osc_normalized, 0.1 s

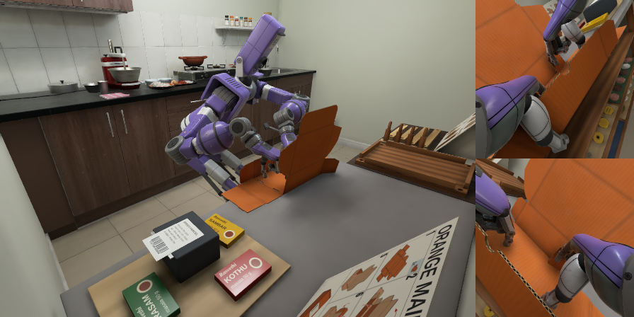R 419 -432 796, 21 -3 -98, 97 -14 21, 48, tips 15 3 125, 16 88 126, 6 43 75, -10 40 66. L 436 -285 768, 8 -14 -99, -52 84 -17, 47, tips 15 -6 122, 13 -91 125, 6 -44 73, -10 -41 65. Base. Camera 585 -1213 1238, -34 84 -43, 93 37 0

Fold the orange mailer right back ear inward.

[0.012, 0.003, 0.002, 0.006, -0.012, -0.018, -0.02, 0.000, 0.000, 0.000, 0.000, 0.000, 0.000, 0.000, 0.000, 0.000, 0.000, 0.000, 0.000, 0.000, 0.000, 0.000, 0.000, 0.000, 0.000, 0.04, 0.000, 0.000, 0.000, 0.000, 0.000, 0.000, 0.000, 0.000, 0.000, 0.000, 0.000, 0.000, 0.000, 0.000, 0.000]
